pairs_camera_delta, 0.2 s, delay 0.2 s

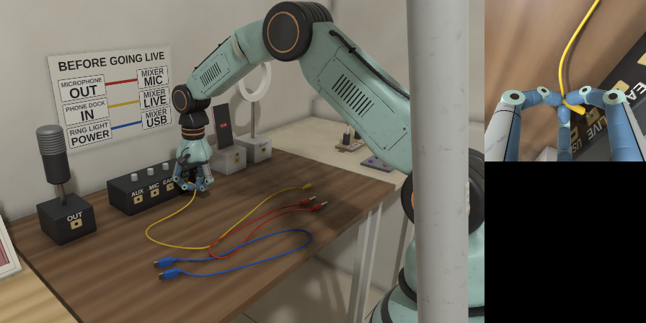R -126 75 1048, 0 93 37, -74 -25 62, 8, tips 0 -13 132, 10 4 132, -11 4 133. Base. Camera 493, 0 -93 -38

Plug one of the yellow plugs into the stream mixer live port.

position x=+2 y=+0 z=-1 rotation rx=+0.0 ry=+0.0 rz=+0.1 grip=-8 thumb thumb_x=+0 thumb_y=+7 thumb_z=-5 index index_x=-10 index_y=-4 index_z=-7 middle middle_x=+10 middle_y=-4 middle_z=-8 | base forward=+0 left=+0 turn_left=+0.0
